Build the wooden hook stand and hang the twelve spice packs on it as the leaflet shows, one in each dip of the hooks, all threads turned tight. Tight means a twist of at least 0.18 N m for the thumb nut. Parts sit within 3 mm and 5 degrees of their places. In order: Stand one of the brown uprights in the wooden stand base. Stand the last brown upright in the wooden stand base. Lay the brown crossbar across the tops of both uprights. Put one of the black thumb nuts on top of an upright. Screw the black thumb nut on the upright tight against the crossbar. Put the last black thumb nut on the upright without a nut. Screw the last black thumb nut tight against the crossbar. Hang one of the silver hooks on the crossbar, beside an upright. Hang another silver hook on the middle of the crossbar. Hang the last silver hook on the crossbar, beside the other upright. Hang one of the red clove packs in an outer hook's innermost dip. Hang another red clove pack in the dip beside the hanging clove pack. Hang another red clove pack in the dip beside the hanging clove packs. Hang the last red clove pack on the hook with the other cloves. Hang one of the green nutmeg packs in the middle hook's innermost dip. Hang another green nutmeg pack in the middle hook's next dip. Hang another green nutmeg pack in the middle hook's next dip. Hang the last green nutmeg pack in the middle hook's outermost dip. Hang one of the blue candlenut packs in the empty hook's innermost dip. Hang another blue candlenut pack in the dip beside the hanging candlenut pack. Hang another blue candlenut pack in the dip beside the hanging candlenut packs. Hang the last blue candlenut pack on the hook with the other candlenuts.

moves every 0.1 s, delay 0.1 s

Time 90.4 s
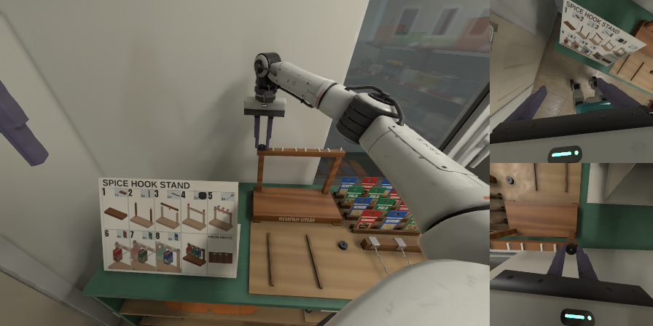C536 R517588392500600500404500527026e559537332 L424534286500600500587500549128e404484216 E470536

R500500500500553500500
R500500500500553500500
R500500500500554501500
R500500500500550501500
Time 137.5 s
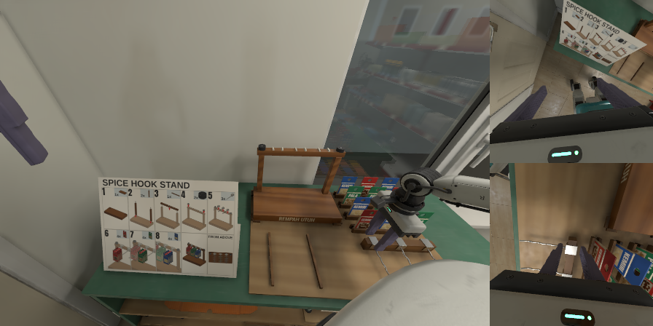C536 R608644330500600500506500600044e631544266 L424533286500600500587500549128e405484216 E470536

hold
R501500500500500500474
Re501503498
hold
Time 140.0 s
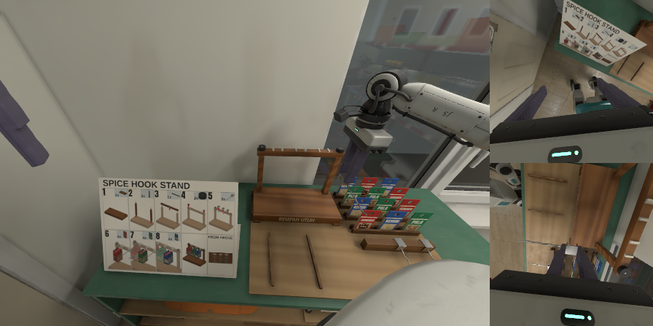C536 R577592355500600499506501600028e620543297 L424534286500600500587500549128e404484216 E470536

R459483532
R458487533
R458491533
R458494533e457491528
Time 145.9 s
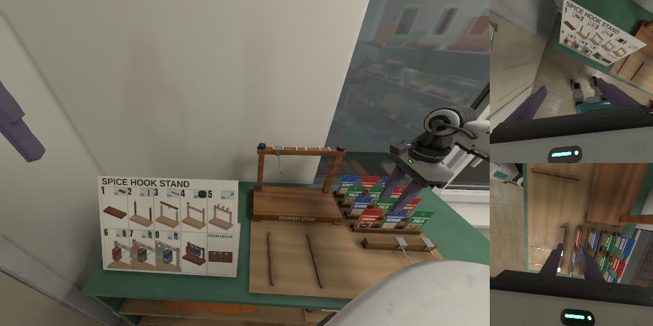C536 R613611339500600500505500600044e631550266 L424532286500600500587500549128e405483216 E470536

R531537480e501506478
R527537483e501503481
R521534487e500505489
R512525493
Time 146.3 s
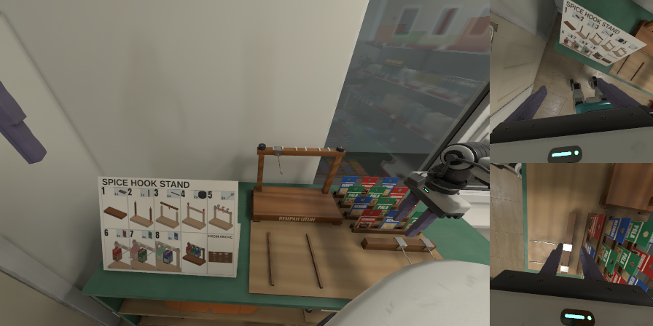C536 R626628331500600500506500600044e631552256 L424533286500600500587500549128e405484216 E470536

R504517497
R501509499
hold
hold
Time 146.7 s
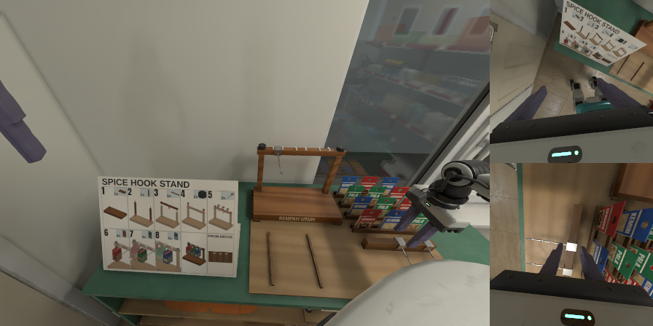C536 R629636329500600500506500600044e631554255 L424533286500600500587500549128e405484216 E470536

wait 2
R500503500
R501507500
R502512500
R501516500
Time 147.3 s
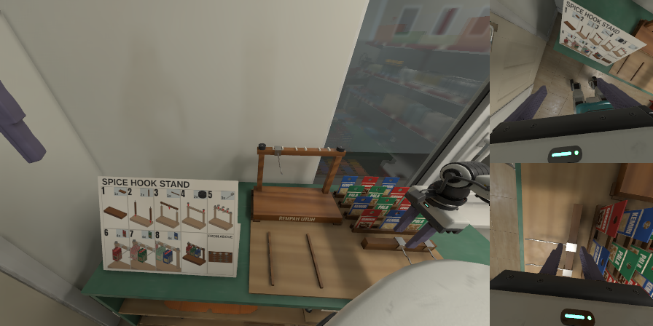C536 R629637329500600500506500600044e631554255 L424533286500600500587500549128e405484216 E470536

R500514500
R500508501
R500503501
hold
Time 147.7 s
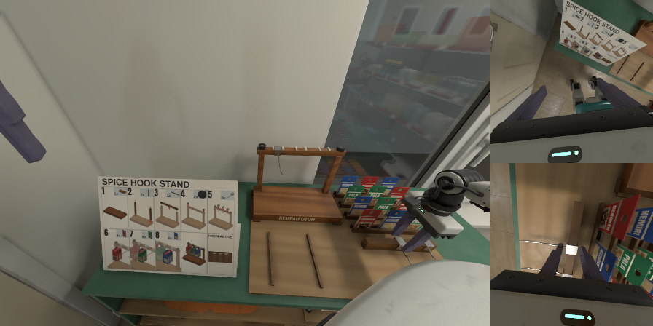C536 R629643329500600500506500600044e631554257 L424533286500600500587500549128e405484216 E470536

hold
R500500499500500500474
R500501499
R500501500
hold
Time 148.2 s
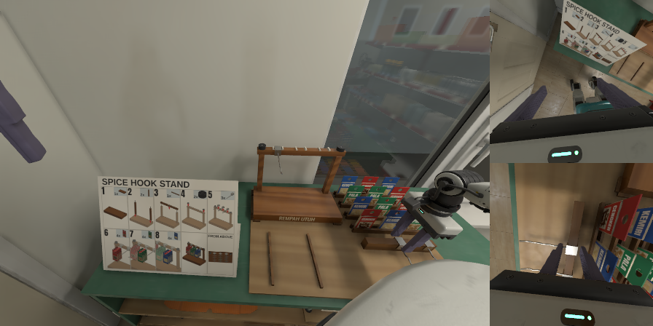C536 R629643329500600500506500600044e631554257 L424533286500600500587500549128e405484216 E470536

hold
hold
hold
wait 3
R500493500e500502498
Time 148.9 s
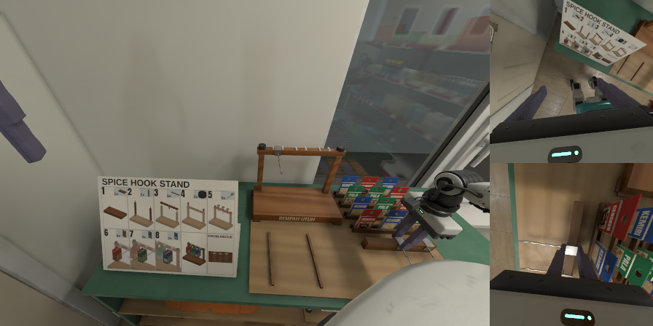C536 R629643329500600500506500600028e631554257 L424533286500600500587500549128e405483216 E470536

R500485500e500502496
R499472501e500499495
R497460502e501493496
R493453505e501493502
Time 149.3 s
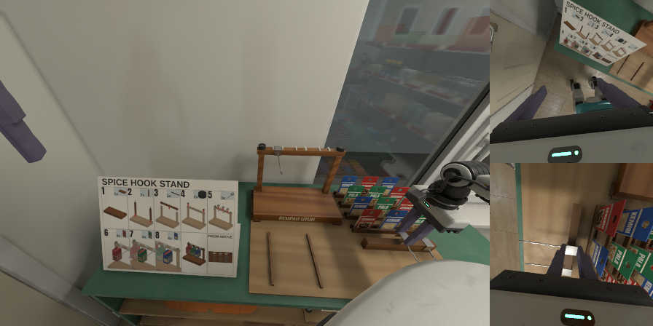C536 R629637329500600500506500600028e631554255 L424532286500600500587500549128e405483216 E470536

R487452510e500496511
R480454517499500500500
R474458521
R469463524
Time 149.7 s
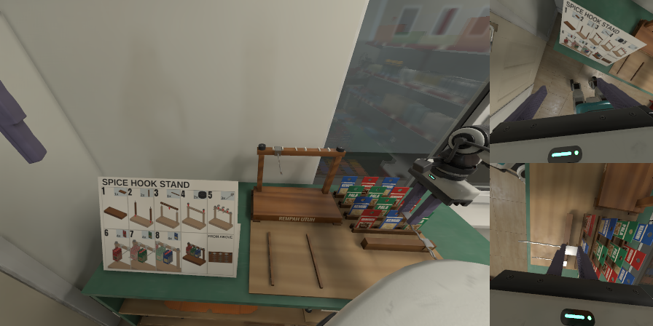C536 R623614335500600500506500600028e631552259 L424533286500600500587500549128e405484216 E470536

R466467526e495495535
R465469527e492496539
R465469528
R464470528
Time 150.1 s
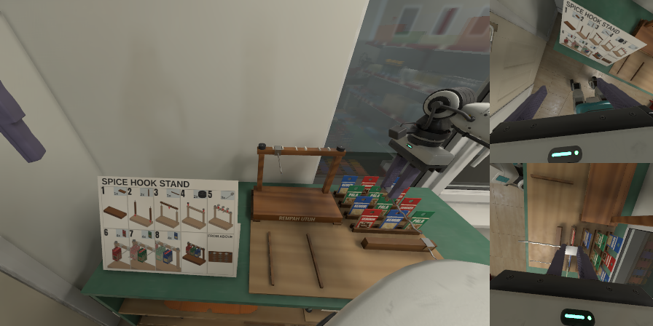C536 R610600345500600500506500600028e629548274 L424532286500600500587500549128e405483216 E470536

R464472528
R463475529
R461479531
R459483532
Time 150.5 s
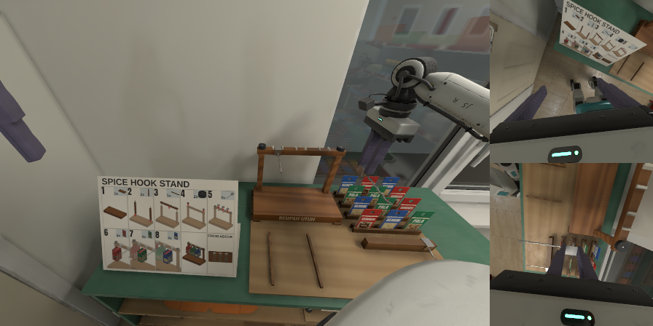C536 R594588357500600499506501600028e622544292 L424532286500600500587500549128e405483216 E470536

R459488532
R458491533
R458494533e466487531
R458495533
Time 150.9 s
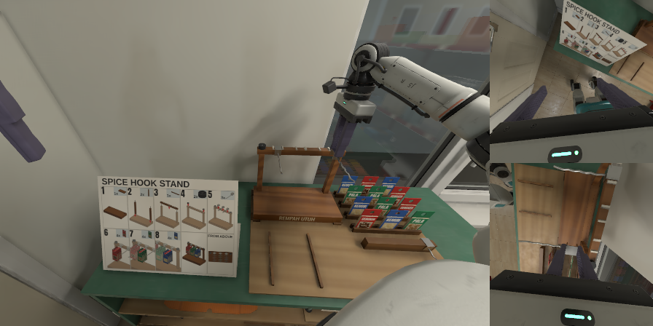C536 R576582372500600499506501600028e609539310 L424532286500600500587500549128e405483216 E470536

R459494533
R463496529
R470497524
R482502516
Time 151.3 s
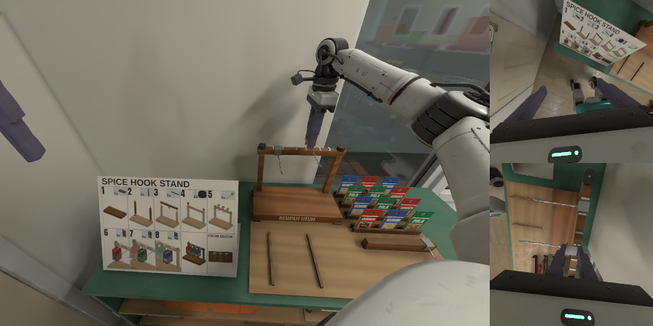C536 R556579387500600499506501600028e591534322 L424532286500600500587500549128e405483216 E470536

R492507508
R498506503
hold
hold
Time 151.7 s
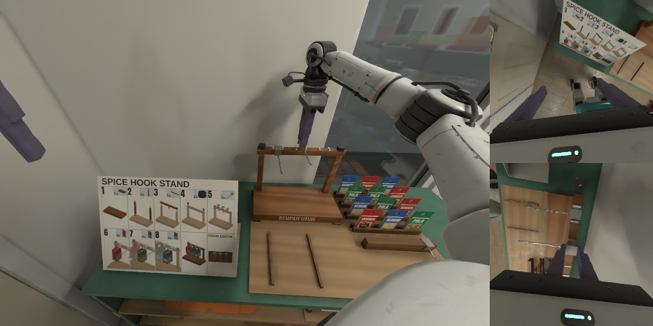C536 R553581390500600500506500600028e585534325 L424532286500600500587500549128e405483216 E470536

hold
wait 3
R500504499
R500509499
R500514499
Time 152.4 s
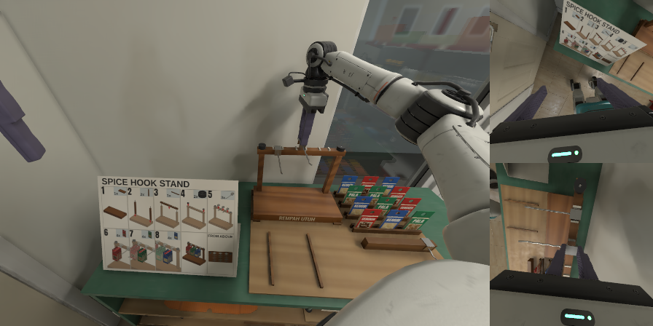C536 R553581390500600500506500600028e585534325 L424532286500600500587500549128e405483216 E470536

R500516500
R500515500
R500512500
R500507500
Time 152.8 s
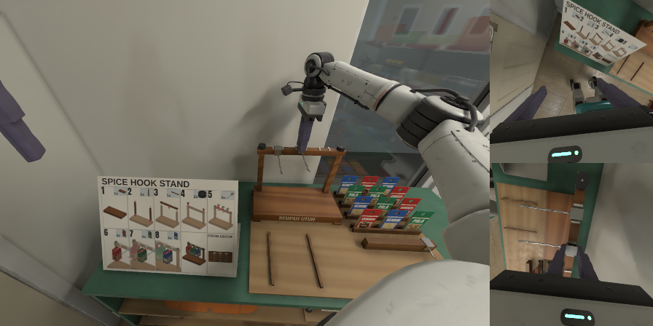C536 R553588390500600500506500600028e587537325 L424532286500600500587500549128e405483216 E470536

R500502500
hold
hold
R500501500500500500516
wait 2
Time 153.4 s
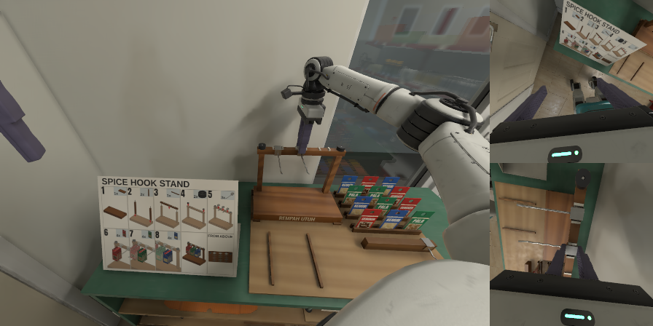C536 R553590390500600500506500600028e587537325 L424532286500600500587500549128e405483216 E470536

hold
hold
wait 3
R500493500
R500486500
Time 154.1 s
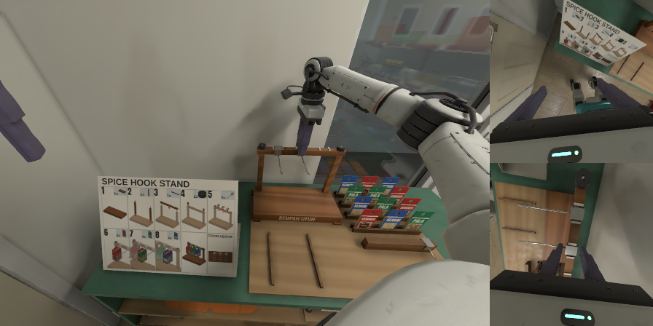C536 R553590390500600499506500600044e587537325 L424532286500600500587500549128e405483216 E470536

R503480498
R508479494
R520486487
R532496481
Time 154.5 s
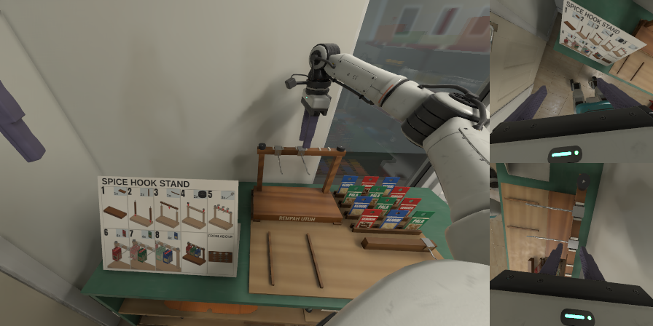C536 R555582388500600500506500600044e588535324 L424532286500600500587500549128e405483216 E470536

R541501476
R544502472
R545501471
R546501471
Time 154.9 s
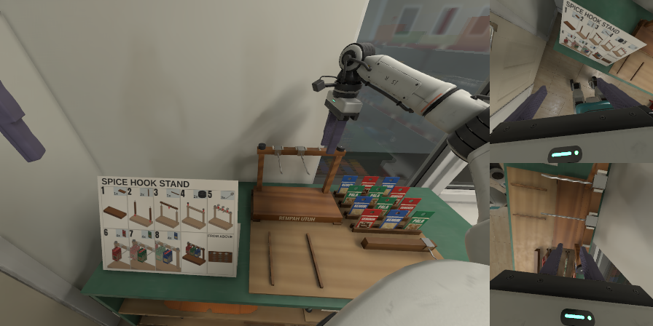C536 R571582378500600500506500600044e603538314 L424532286500600500587500549128e405483216 E470536

R546502471
R546502471
R545502471
R545502471
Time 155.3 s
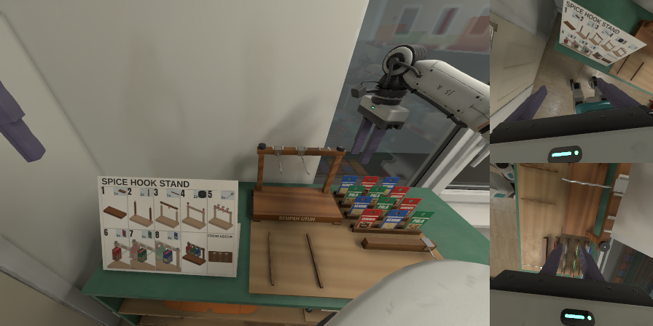C536 R594583364500600500506500600044e617542300 L424532286500600500587500549128e405483216 E470536

R546502472
R546502472e514510467
R545507472e514509467
R543514472e514500463
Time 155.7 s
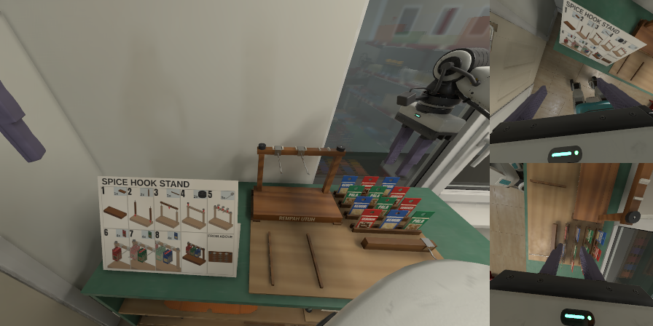C536 R611583353500600500506500600044e626545285 L424532286500600500587500549128e405483216 E470536

R541522474e512490461 Le500500499
R537529477e508486464
R532536481e506492469
R528542483
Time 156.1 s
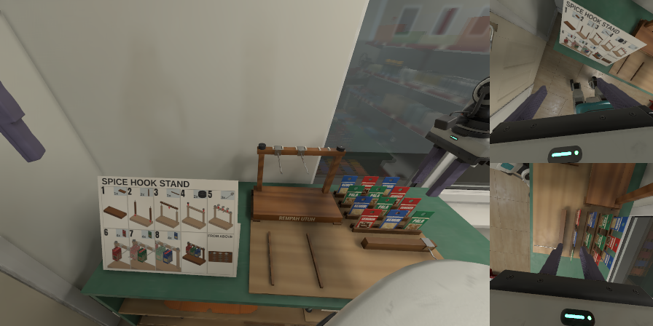C536 R631595340500600499506501600044e631543268 L424532286500600500587500549128e405483216 E470536

R525545484
R524545485
R524545485e501507487
R524545485e501510490 Le502503501
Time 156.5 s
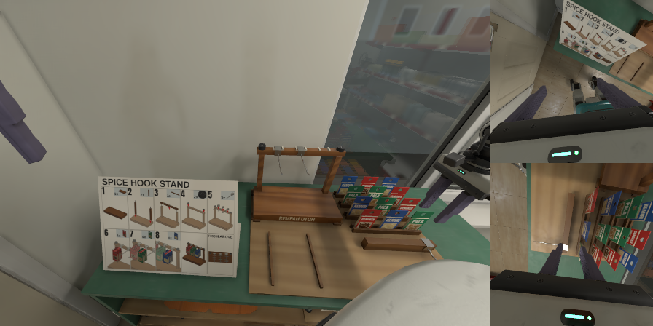C536 R640612334500600499506501600044e632543260 L424533286500600500587500549128e405483216 E470536

R520542488
R515538491
R509529494
R503518498
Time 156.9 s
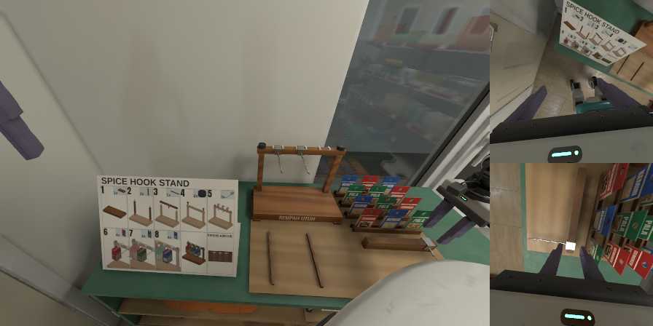C536 R649630328500600499506501600044e632545258 L424531286500600500587500549128e405483216 E470536

R500508500
hold
hold
hold
hold
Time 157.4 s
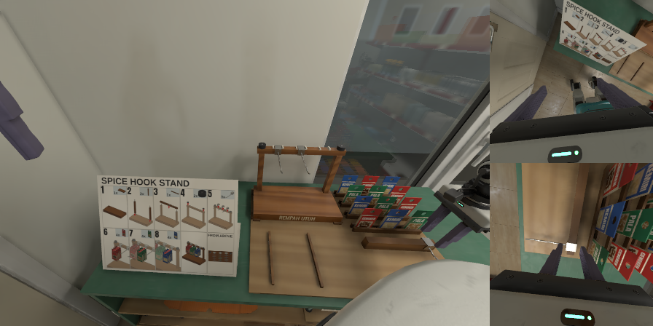C536 R650635328500600500506500600044e632546258 L424532286500600500587500549128e405483216 E470536

R501503500e500495502 Le497494499
R502507500
R501513501
R501516500
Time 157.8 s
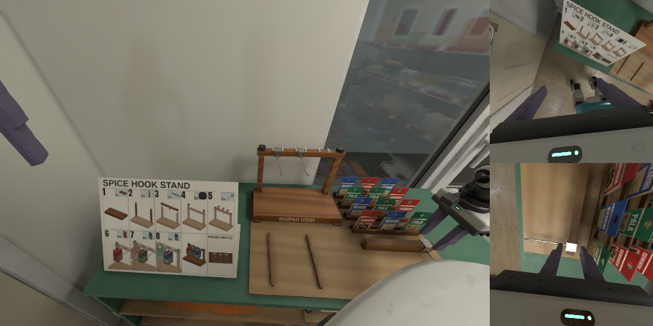C536 R651640328500600500506500600044e632547259 L424534286500600500587500549128e404484216 E470536

R501512500501500500500
R500508500
hold
hold
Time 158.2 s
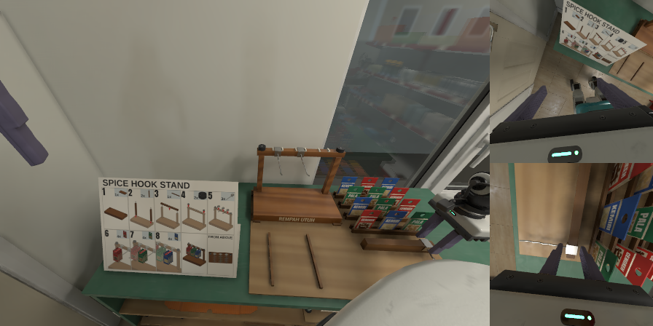C536 R651644327500600500506500600044e631548261 L424534286500600500587500549128e404484216 E470536

hold
R500501500500500500474
hold
hold
hold
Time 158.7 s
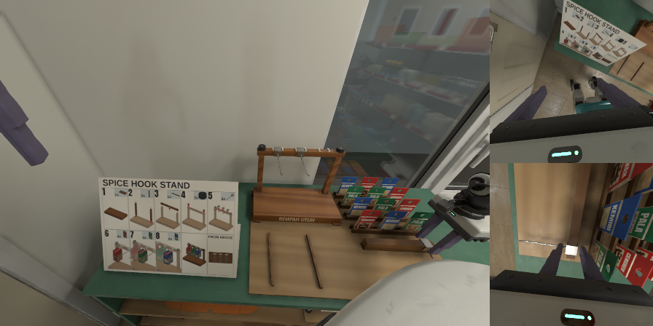C536 R651645328500600500506500600044e631548261 L424534286500600500587500549128e404484216 E470536

hold
hold
hold
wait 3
R500494500
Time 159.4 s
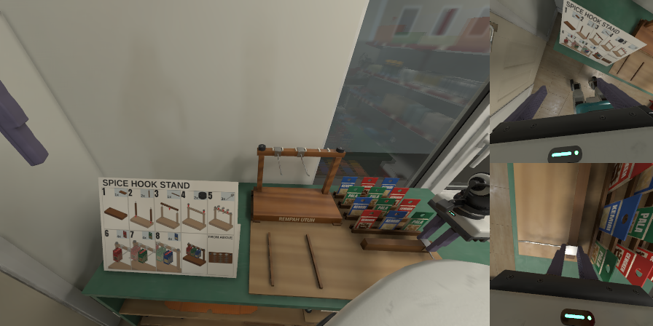C536 R651645328500600501506499600028e631548261 L424534286500600500587500549128e404484216 E470536

R500485500
R499472500
R497461501e501493490
R491454505e501494493
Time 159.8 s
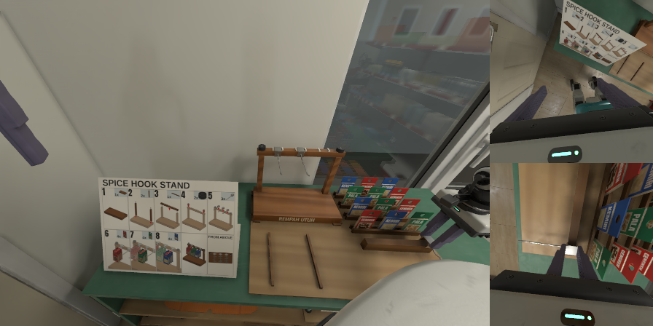C536 R651638328500600501506499600028e632546259 L424534286500600500587500549128e404484216 E470536

R484453510e501493499
R475457515e500492507 Le499499500
R467463520e499495515
R462470523
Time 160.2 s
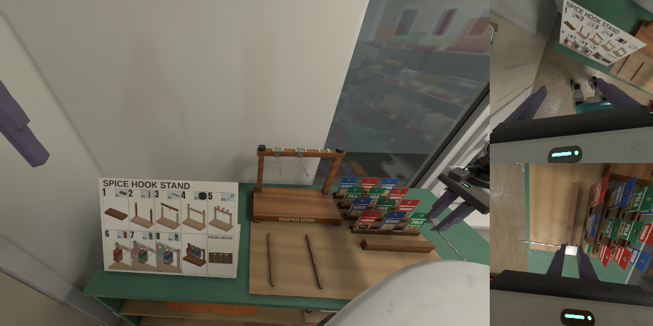C536 R646620331500600501506499600028e632543257 L424534286500600500587500549128e404484216 E470536

R459475525
R458477525
R458477525
R458477525e493504532
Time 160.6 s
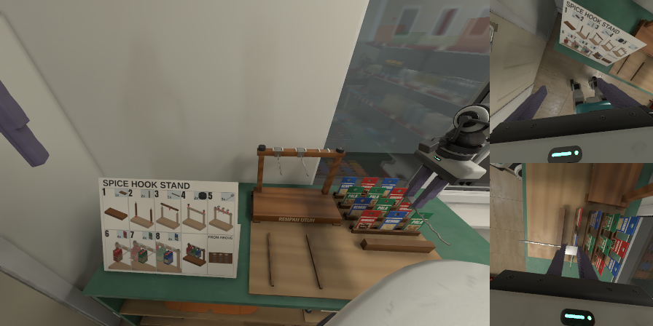C536 R626606343500600500506500600028e631542267 L424534286500600500587500549128e404484216 E470536

R458477525
R458476526
R458477526
R458477525
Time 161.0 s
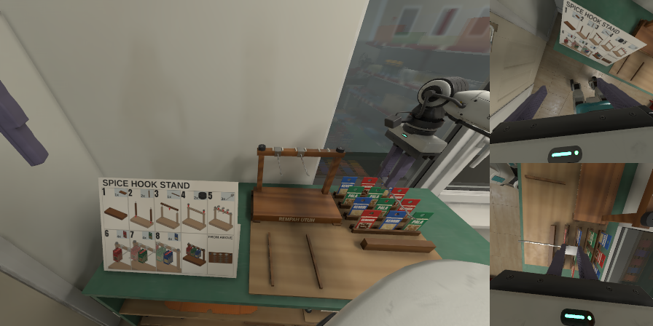C536 R608595354500600500506500600028e627542282 L424534286500600500587500549128e404484216 E470536

R458477525
R459477526
R461479529
R465484535
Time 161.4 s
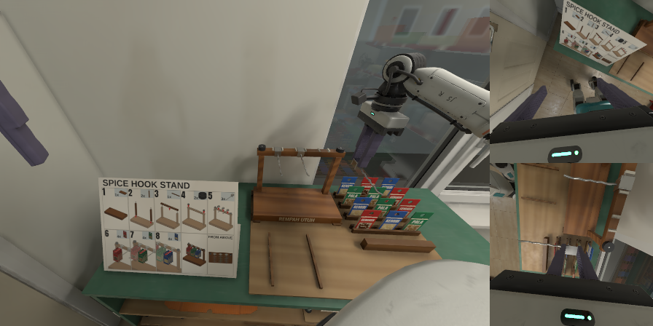C536 R592586364500600500506500600028e617542300 L424534286500600500587500549128e404484216 E470536

R470490541
R478496541
R485500536
R492505523
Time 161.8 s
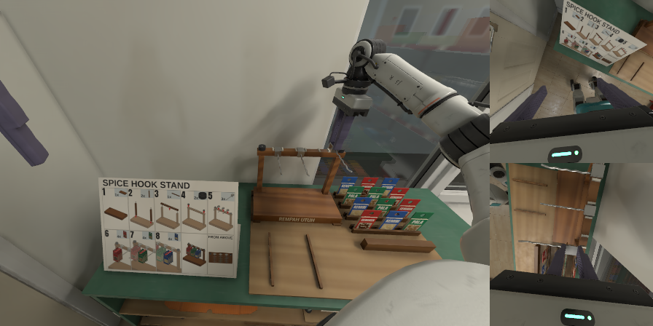C536 R577580382500600499506501600028e601541317 L424534286500600500587500549128e404484215 E470536

R498508511
R501506505
hold
R500501500
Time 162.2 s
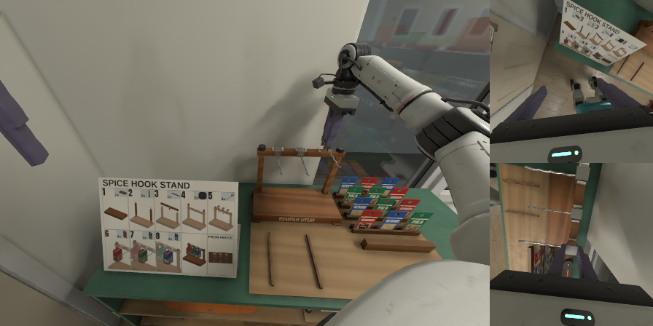C536 R574582389500600500506500600028e595541321 L424534286500600500587500549128e404484216 E470536

hold
hold
hold
hold
R499504500
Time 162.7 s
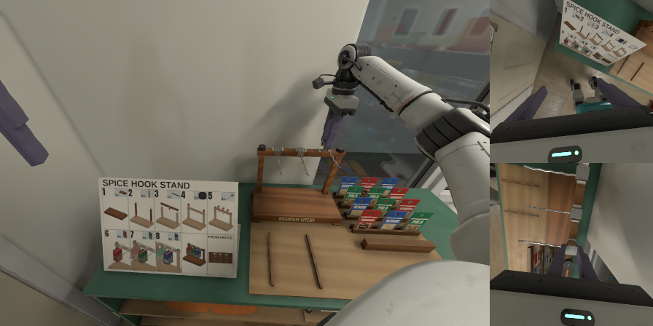C536 R574583389500600500506500600028e595541321 L424534286500600500587500549128e404484216 E470536

R499509500
R500514500
R500515500
R500515500
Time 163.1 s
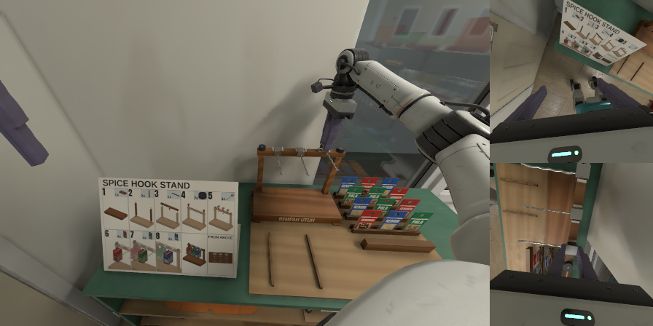C536 R574585389500600500506500600028e596542320 L424534286500600500587500549128e404484216 E470536

R500513500
R500508500
hold
hold
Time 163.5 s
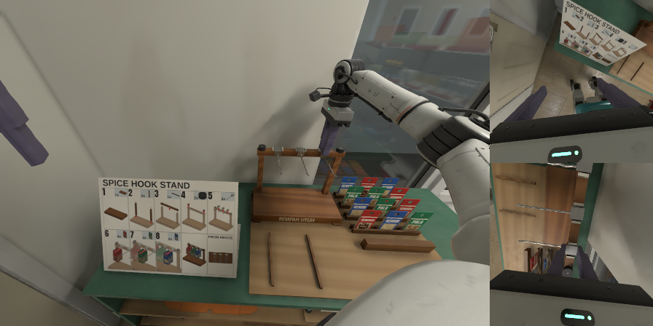C536 R574591389500600500506500600028e597544320 L424534286500600500587500549128e404484216 E470536

R500501500500500500516
hold
hold
hold
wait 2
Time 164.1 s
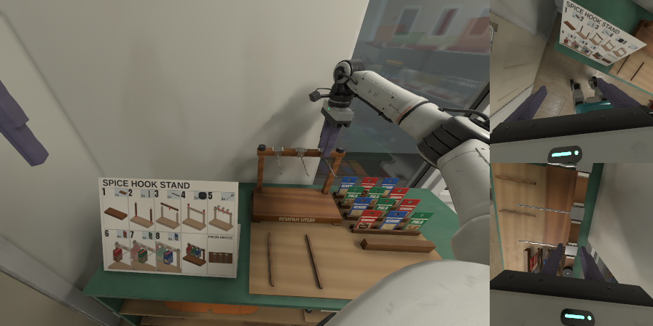C536 R574592389500600500506500600044e597544320 L424534286500600500587500549128e404484216 E470536

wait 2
R500493500e500494500 Le501500500
R500486500500500500523
R502480498500501500500
R503479495501503501500
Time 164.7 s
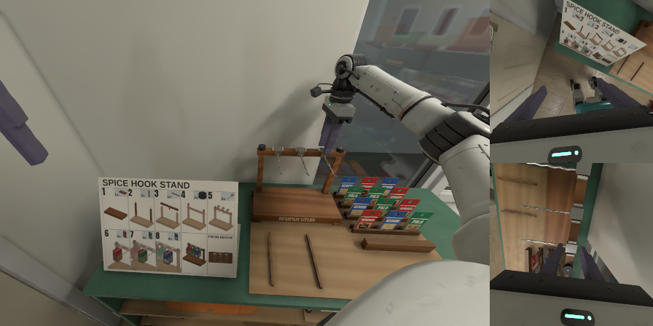C536 R574588389500600500506500600044e597542320 L424533286500600500587500549128e405484216 E470536

R507486490502507502500
R511496484503511503500
R514501478503515504500
R516501474504517504500
